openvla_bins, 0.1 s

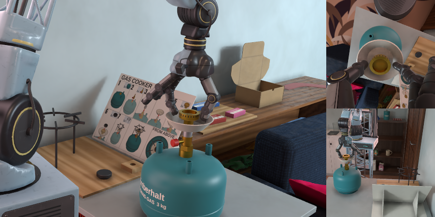R 73 6 1308, -6 95 30, -88 -20 44, 68, tips 0 -47 176, 30 124 157, 0 44 178, -30 125 157. Camera 1454, 7 -95 -30

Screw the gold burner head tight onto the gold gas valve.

128 128 128 130 96 118 114 128 128 128 128 128 128 128 128 128 128 128 128
